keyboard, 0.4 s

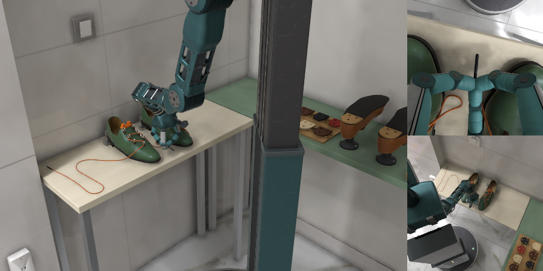R -150 911 1530, 0 100 0, -89 0 -45, 0, tips 0 -8 137, 7 4 137, -7 4 136. Base. Camera 934, -1 49 87, 100 1 0

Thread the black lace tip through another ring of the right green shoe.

> a10 r18 w2 i2 e10 j4
